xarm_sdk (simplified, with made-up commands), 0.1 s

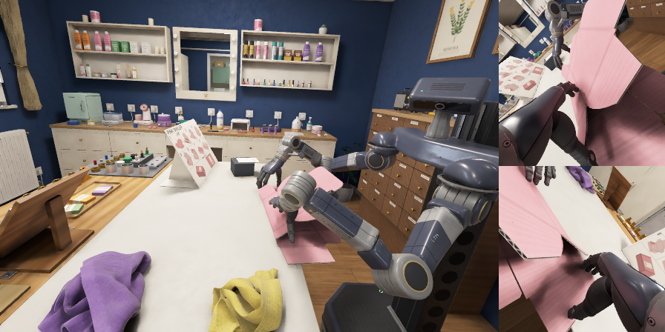R 556 -214 816, 1 0 -100, 81 58 1, 82, tips 11 -3 124, 22 93 126, 5 95 125, -12 96 122, -27 96 106. L 535 137 835, 1 -12 -99, -6 99 -12, 96, tips 15 37 106, 27 -121 112, 9 -118 114, -13 -131 105, -31 -124 85. Base. Camera 667 796 1251, 0 -95 -32, -100 -1 5
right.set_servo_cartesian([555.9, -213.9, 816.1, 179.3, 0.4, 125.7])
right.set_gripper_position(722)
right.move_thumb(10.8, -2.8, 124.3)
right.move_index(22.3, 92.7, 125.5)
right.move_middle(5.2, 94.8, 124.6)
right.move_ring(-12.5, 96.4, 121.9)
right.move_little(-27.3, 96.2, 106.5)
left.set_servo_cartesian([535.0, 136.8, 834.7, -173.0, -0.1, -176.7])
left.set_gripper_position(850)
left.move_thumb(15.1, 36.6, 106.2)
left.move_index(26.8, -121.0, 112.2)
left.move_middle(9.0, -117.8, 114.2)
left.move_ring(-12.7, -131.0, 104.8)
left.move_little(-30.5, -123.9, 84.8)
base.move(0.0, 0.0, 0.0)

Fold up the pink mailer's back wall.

right.set_servo_cartesian([555.7, -215.7, 794.9, 180.6, 0.0, 125.0])
right.set_gripper_position(691)
right.move_thumb(14.8, 0.7, 125.3)
right.move_index(21.3, 93.2, 125.6)
right.move_middle(4.2, 94.1, 125.7)
right.move_ring(-12.4, 95.8, 121.5)
right.move_little(-27.8, 97.7, 106.4)
left.set_servo_cartesian([565.3, 135.6, 838.2, -172.9, -0.2, -177.6])
left.move_thumb(15.0, 36.5, 105.9)
left.move_index(27.8, -101.0, 119.6)
left.move_middle(4.9, -128.5, 109.1)
left.move_ring(-12.6, -131.2, 104.7)
left.move_little(-30.3, -124.1, 84.3)
base.move(-0.1, 0.1, 0.0)
